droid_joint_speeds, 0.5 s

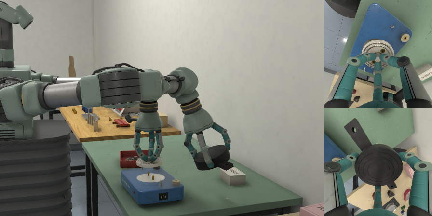R joints 104 47 -103 94 -125 87 -101, 616 -308 150, 38 -6 -92, 50 -83 26, 100, tips 0 -56 147, 51 29 146, -51 29 147. L joints 90 -12 -84 71 -133 118 107, 466 -160 119, 2 0 -100, 44 90 1, 10, tips 0 13 146, 12 -7 146, -11 -6 146. Torso joints 300. Base. Camera 114 -1424 489, 29 94 -16, 96 -30 0

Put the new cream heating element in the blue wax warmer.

[0.00, 0.00, 0.00, 0.00, 0.00, 0.00, 0.00, 0.40, 0.000, 0.000, 0.000, 0.000, 0.000, 0.000, 0.000, 0.000, 0.000, -0.06, -0.06, -0.03, -0.10, -0.01, -0.04, 0.02, 1.00, 0.000, 0.000, 0.000, 0.000, 0.000, 0.000, 0.000, 0.000, 0.000, 0.000, 0.000, 0.000, 0.000]
